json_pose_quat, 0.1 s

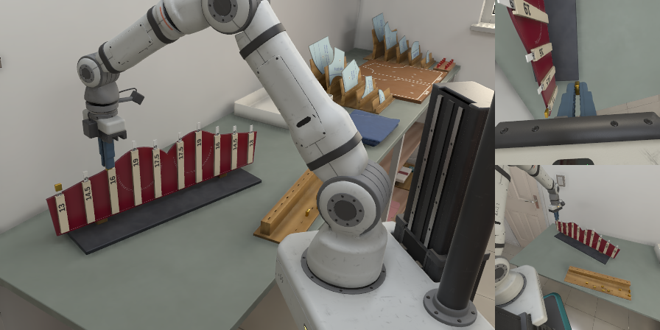R 496 -388 235, 0 0 -100, -50 87 0, 6. Base. Camera 461 682 768, -25 -85 -46, -97 26 4
{"arm": {"position": [0.496, -0.388, 0.235], "rotation": [0.001, -0.256, 0.967, -0.001], "gripper": 0.006}, "base": [0.000, 0.000, 0.000]}

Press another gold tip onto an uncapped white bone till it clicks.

{"arm": {"position": [0.532, -0.406, 0.241], "rotation": [0.001, -0.240, 0.971, -0.001], "gripper": 0.000}}
